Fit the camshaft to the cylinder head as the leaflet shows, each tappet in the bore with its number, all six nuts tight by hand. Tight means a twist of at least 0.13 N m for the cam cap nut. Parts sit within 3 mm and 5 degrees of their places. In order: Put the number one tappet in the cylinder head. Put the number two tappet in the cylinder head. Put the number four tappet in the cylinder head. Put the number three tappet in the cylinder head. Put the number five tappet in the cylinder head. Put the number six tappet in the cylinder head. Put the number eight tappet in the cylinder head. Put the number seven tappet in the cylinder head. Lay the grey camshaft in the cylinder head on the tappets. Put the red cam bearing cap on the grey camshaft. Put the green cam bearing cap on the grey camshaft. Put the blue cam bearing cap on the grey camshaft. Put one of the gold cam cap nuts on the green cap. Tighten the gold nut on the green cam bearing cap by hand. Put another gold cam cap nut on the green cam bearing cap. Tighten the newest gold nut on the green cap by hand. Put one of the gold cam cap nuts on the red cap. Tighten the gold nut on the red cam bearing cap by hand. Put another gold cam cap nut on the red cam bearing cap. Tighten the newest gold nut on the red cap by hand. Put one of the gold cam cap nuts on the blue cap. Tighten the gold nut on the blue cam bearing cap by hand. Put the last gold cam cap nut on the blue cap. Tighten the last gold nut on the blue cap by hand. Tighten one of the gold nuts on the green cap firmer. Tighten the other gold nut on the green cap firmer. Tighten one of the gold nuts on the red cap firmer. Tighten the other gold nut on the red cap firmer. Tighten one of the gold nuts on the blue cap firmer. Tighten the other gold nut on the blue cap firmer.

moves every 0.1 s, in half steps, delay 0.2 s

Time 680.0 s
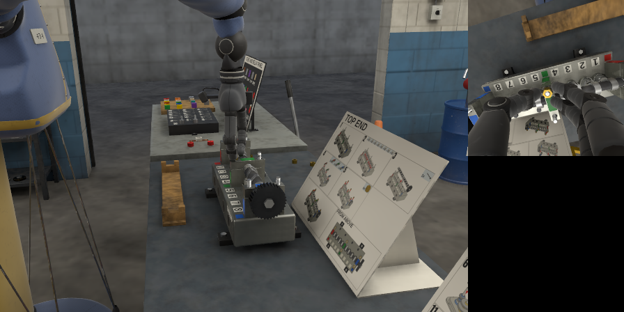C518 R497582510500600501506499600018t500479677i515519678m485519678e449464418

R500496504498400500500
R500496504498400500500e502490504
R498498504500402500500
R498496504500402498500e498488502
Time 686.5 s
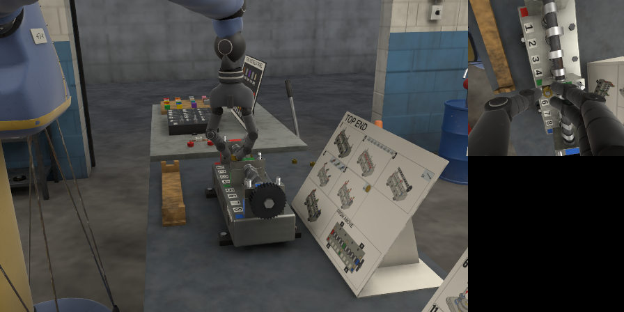C518 R496582511500600500600500493015t500481676i515518678m485518677e449468418

R498498500498414500500e498492498
R498498500498404500500
R498496500500404498500e496490500
R498498500500404500500
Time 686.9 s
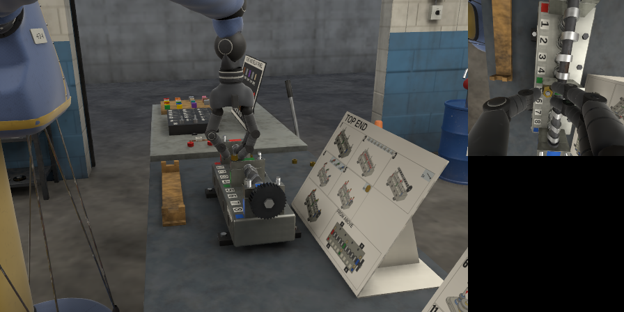C518 R496583511500600500596500528017t500479676i515519678m485519678e449467418

R500496500500404500500
R500496502498404500500e500492500
R500498502498404498500
R500498502498404498500e500488504
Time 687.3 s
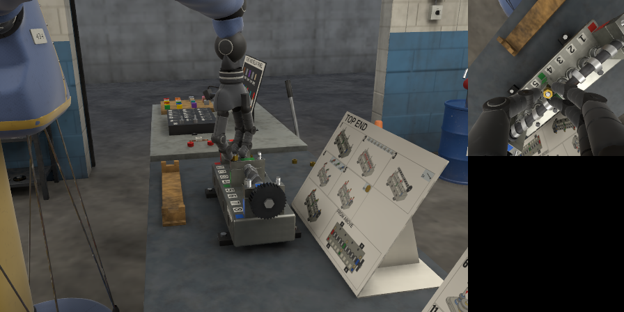C518 R496582510500600500554500584018t500479676i515519678m485519678e449465418

R500498502500404500500
R500494502500404500500
R500496502498404500500e500488502
R500498504498404498500
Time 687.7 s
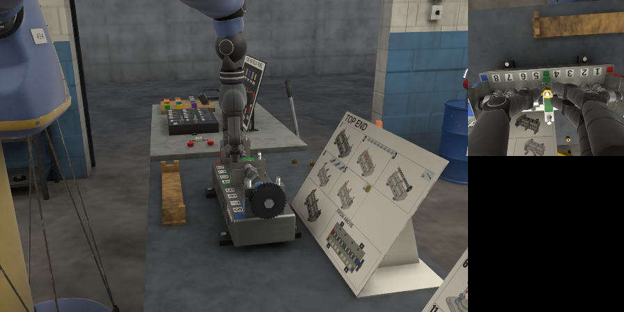C518 R497582510500600500487500599018t500479676i515519678m485519678e449462419

R500498506498404498500e502488506
R498498504500404500500
R498494504500404500500e500486506
R498496502498402500500
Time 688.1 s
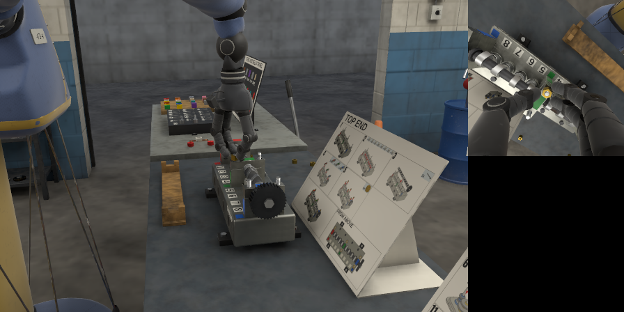C518 R497583510500600500425500567018t500479676i515519678m485519678e449459420

R498496504498400498500
R498498506500400498500e500492504
R498498504500400500500
R496496504498398500500e500486504
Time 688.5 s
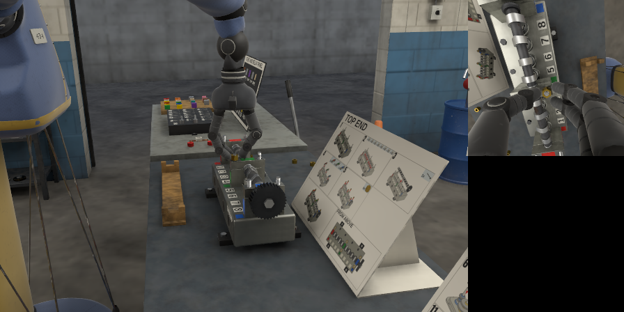C518 R497582511500600500400500501018t500479676i515519678m485519678e450456422

R496496504500398498500
R496496504500400498500e498486504
R494498502498400500500
R494496504498398500500
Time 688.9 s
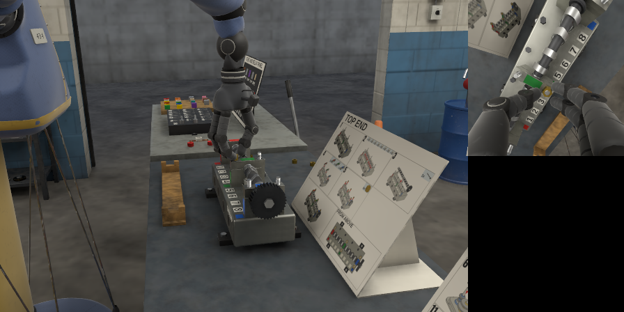C518 R497582511500600500426500433018t500479676i515519678m485519678e450453423

R494498504500398500500e498488504
R496496502500400500500
R496496502500402498500t500501500i500499500
R496498502500428498500t500505500i500495500m500496500
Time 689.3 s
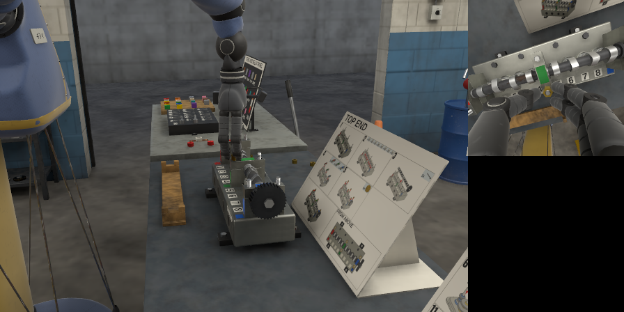C518 R497583512500600500491500400018t500479676i515519678m485519678e450449425

R496502502500468500500
Rt500505500i500495500e502514496
Rt500503500i500496500m500496500
Ri500498499m500499500
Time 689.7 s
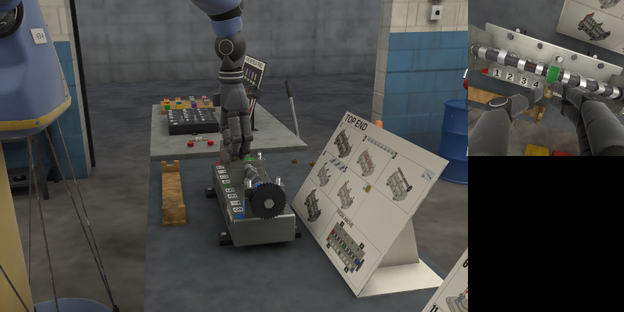C518 R496583512500600500541500409012t500483676i515516678m485517678e450448425

Rt500504498i500496498m500497499
Rt500505498i500496498
R498496502500530500500i500495498m500497499
R500496502500570500500
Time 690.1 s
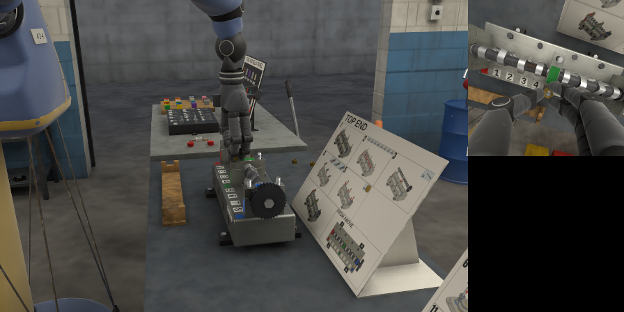C518 R497583512500600500540500408006t500486676i515515678m485514677e450449425

R500496502500594500500m500497499
R500496502500600500500t500505498i500494498m500497499e502518494
R500496502500602500500t500506498m500497499
R500496500500602500500i500494498m500497499
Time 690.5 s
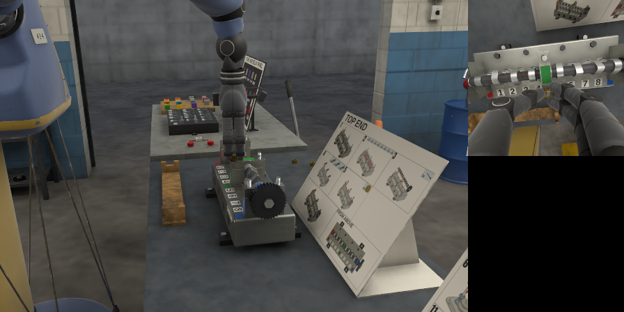C518 R497583512500600500490500400005t500486676i515514678m485513677e450452424

R500496500500600500500e500518492
R498496498500600500500t500507497m500497499
R498496498500602500500e498516490
R498498498500602500500
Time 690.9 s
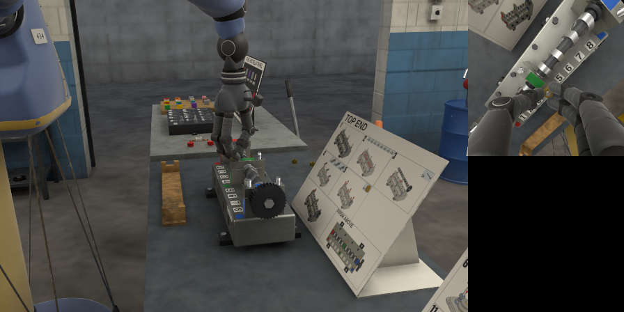C518 R498583512500600500426500433005t500486676i515513678m485513677e450455423

R496496498500602500500e498516490
R496496498502600500500
R496498498502600500500
R494498498500598502500e500516494
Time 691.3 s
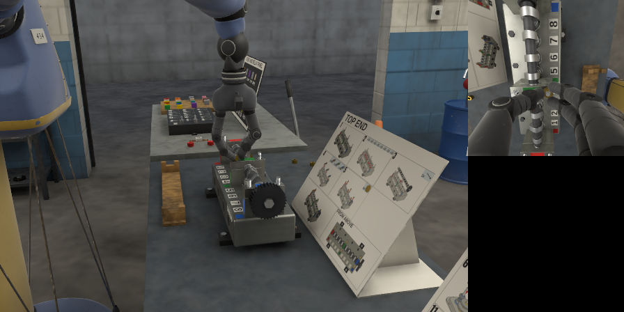C518 R498583511501600500400501502004t500486676i515513678m485512677e450458421

R494498498500596502500
R494498500500596500500e498516492
R494496500500596500500
R492496500500596500500e498516492
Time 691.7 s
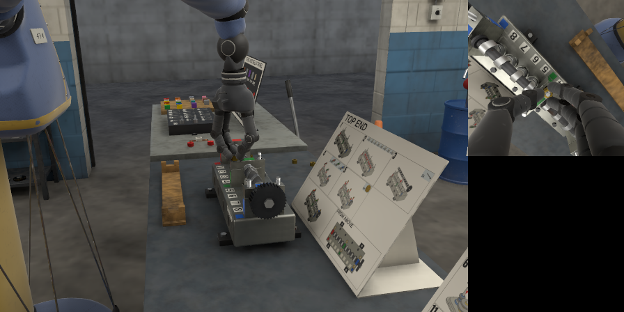C518 R498583510500600500426500567004t500486676i515512677m485512677e449461420

R492498500502596500500e498514496
R492498502502596500500e498512496
R492496502502596500500e498512496
R494498502502596502500
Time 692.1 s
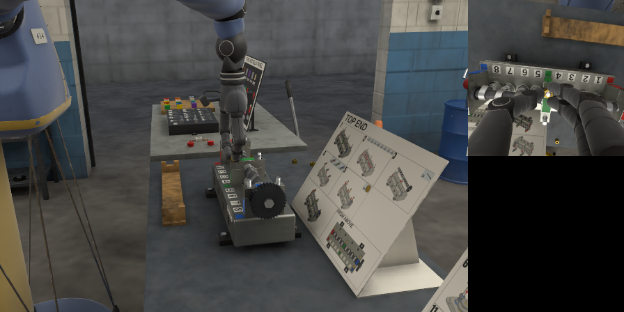C518 R497583510501600500487500599004t500486676i515512677m485513677e449464418

R494498504500596502500
R494496504500596500500e500514496
R494498504500596500500
R494498504502596500500
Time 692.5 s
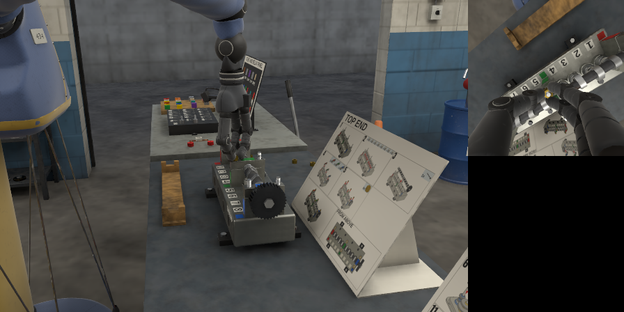C518 R496583510500600500555500584004t500487676i515512677m485513677e449466418

R496498504502596500500e500516498
R496498504500598500500
R498496506500592500500t500505498i500497499e502508500
R498496504500560500500t500502500i500499500m500499500e498498496
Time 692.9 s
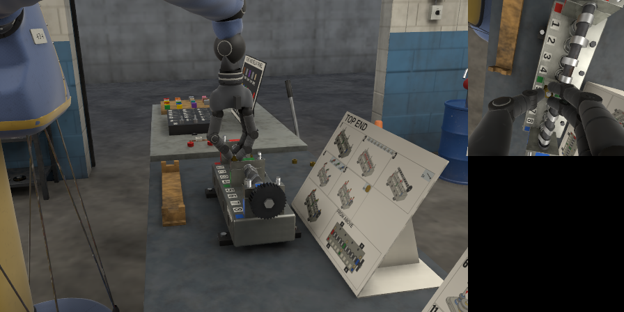C518 R496583511500600500596500528004t500487676i515512677m485513677e449469417

R500494502500524500500t500499500i500501500m500501500e498488500
Rt500498500i500502500m500502500
Rt500497500i500504500m500504500
Rt500497499i500505500m500505500
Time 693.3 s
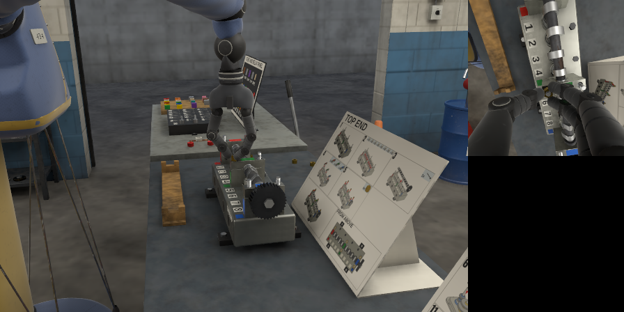C518 R496583511500600500600500492006t500485677i515513678m485514677e449468418

R498496502m500503500
Rm500501500
R496496502500496500500t500498500
R496496502500464500500t500498501i500501501m500501501
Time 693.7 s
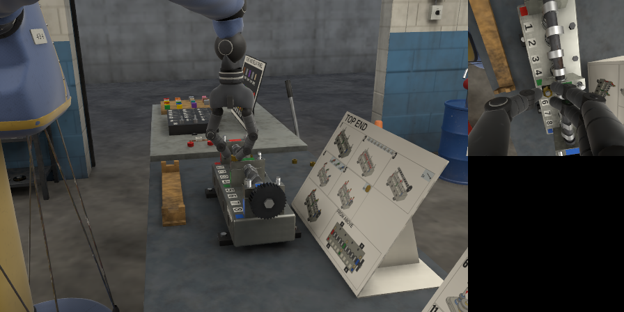C518 R496583511500600500600500492013t500482676i515517677m485518677e449467418

R498496500500426498500t500498501e496492498
R500498500500406498500t500498501
R498496500500402500500i500501500m500501500
R498498500498400500500e498490500
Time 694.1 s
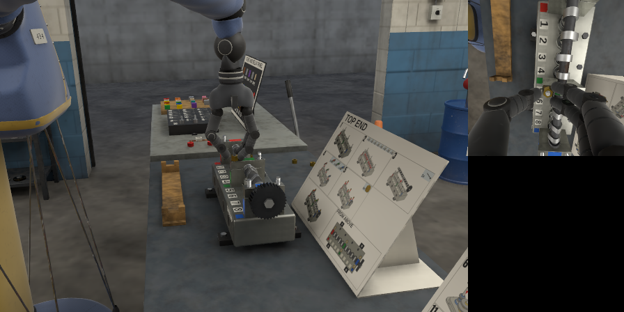C518 R496583511501600500596500527017t500480676i515519678m485519678e449467418

R500498500498400500500
R500496502498402500500
R500498500498402500500e498490498
R500496500500400498500
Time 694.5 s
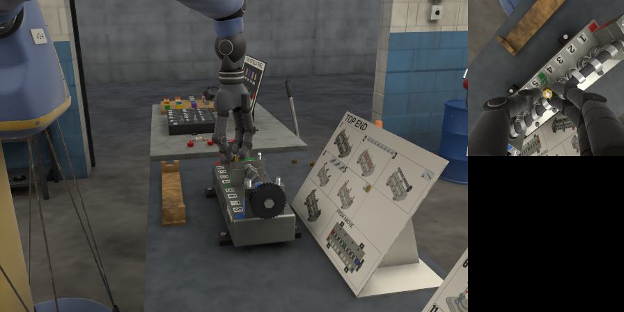C518 R496583510500600500553500585018t500479677i515519678m485519678e449464418

R500496502500400500500e498488500
R500498502498402500500
R500496504498402498500
R500498504498402498500e500490504
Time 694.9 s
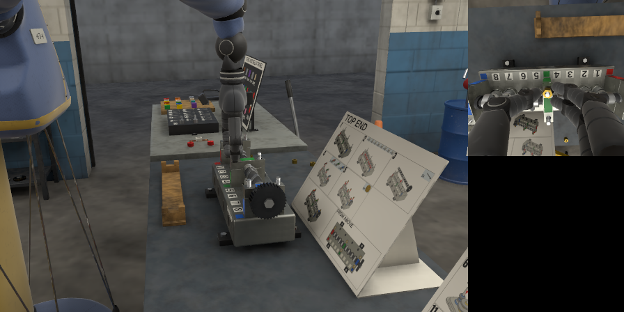C518 R497583510500600500483500599018t500479677i515520678m485519678e449462419

R500496504498402500500
R500496504500400500500e500486506
R498496504500400500500
R498498504498402500500
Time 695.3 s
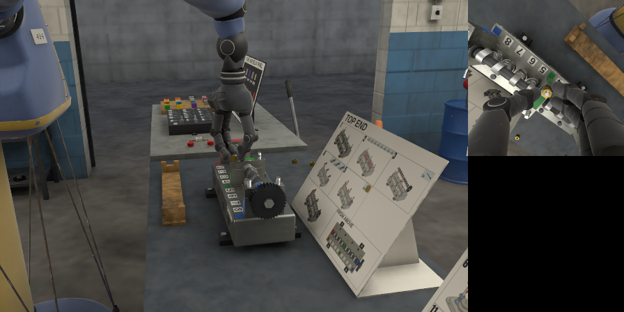C518 R497583511500600500422500563018t500479677i515520678m485520678e450459421

R498496506498402498500e502490506
R498496504500400498500
R496496502500400500500e498486504
R496498504498402500500
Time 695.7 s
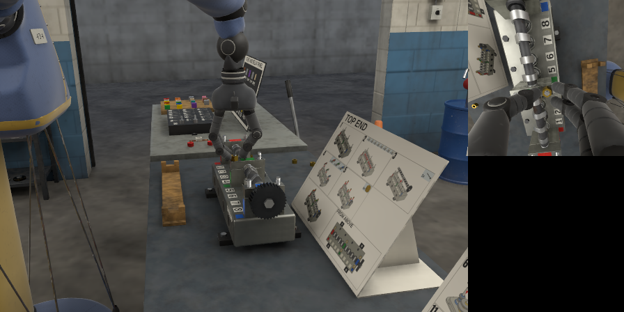C518 R498583511500600500400500495018t500479677i515520678m485520678e450456422

R496496506498402498500e502486508
R496498504500404500500t500503500i500497500m500498500
R498498504500434500500t500505500i500495500m500495500
R498502504500472500500t500505500i500495500
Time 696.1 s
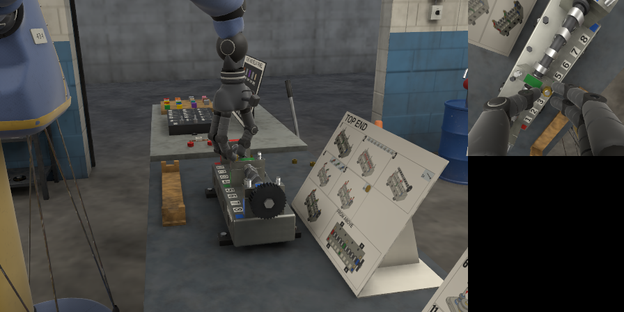C518 R497583511500600500429500430018t500479677i515520678m485519678e450452424

Rt500504500i500495500m500495500
R498498502500502500500t500502499i500497499m500499499
R498498502500534500500t500505498i500495498m500497499e498504494
R498498500500572500500t500503498i500496498m500498499
